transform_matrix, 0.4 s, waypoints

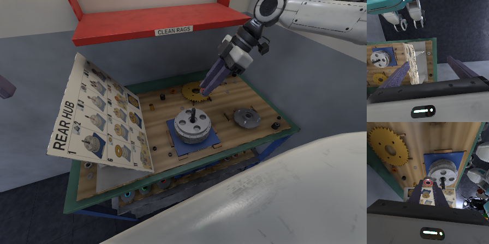R 474 -265 189, 15 47 -87, -95 30 0, 33. L 386 212 382, 0 0 -100, 0 100 0, 128. Base. Head -24 52. Camera 139 -30 501, 57 -25 -79, -40 -92 0
right matrix: -0.261 -0.953 0.155 0.474 -0.826 0.304 0.474 -0.265 -0.499 -0.004 -0.867 0.189; gripper: 0.033
left matrix: -1.000 -0.001 0.000 0.386 -0.001 1.000 0.000 0.212 0.000 0.000 -1.000 0.382; gripper: 0.128
base: 0.000 0.000 0.000
head: -0.415 0.904

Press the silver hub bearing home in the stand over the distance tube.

right matrix: -0.025 -1.000 0.016 0.427 -0.864 0.030 0.502 -0.202 -0.502 -0.001 -0.865 0.205; gripper: 0.000
left matrix: -1.000 -0.001 0.000 0.386 -0.001 1.000 -0.001 0.212 0.000 -0.001 -1.000 0.382
head: -0.413 0.904
